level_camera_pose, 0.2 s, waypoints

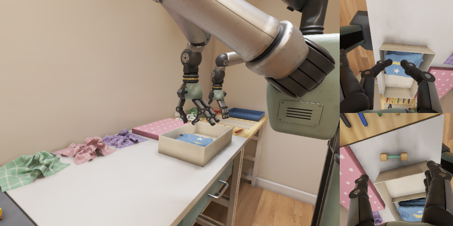R 281 213 1120, 0 100 0, 71 0 -71, 126, tips 0 -75 145, 23 74 147, 0 74 147, -23 74 147. L 86 167 719, 5 100 6, -83 1 55, 17, tips 0 18 145, 23 -102 129, 0 -17 147, -23 -102 129. Base. Camera 352, 1 19 98, 100 -5 0
R570553530500600500571500429126t500500500i500500500m500500500r500500500 L521542430505600506417501555017t500500500i500500500m500500500r500500500 B500500500

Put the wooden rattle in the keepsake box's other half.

R571556534500600500570500429126t500499500 L521542430505600506417501555018t500501500
